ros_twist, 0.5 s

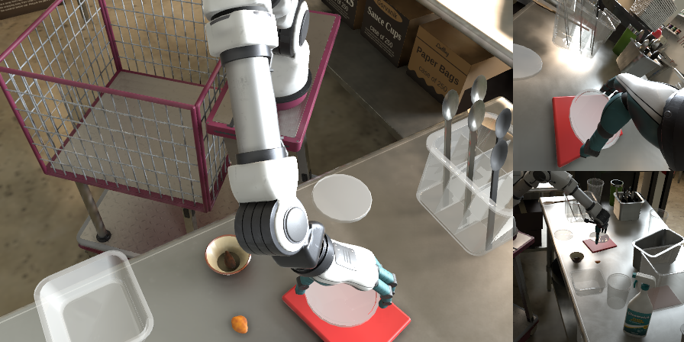R 516 -612 61, 1 1 -100, 95 31 2, 96, tips 15 -19 119, 21 109 122, 4 109 124, -13 105 121. Camera 490 -1005 775, -18 62 -76, 96 28 0

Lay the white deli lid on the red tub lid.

twist: {linear: {x: 0.024, y: -0.003, z: -0.067}, angular: {x: -0.01, y: -0.01, z: 0.05}}
gripper: {position: 0.096}
thumb: {thumb_x: 0.000, thumb_y: 0.000, thumb_z: 0.000}
index: {index_x: 0.000, index_y: 0.000, index_z: 0.000}
middle: {middle_x: 0.000, middle_y: 0.000, middle_z: 0.000}
ring: {ring_x: 0.000, ring_y: 0.000, ring_z: 0.000}
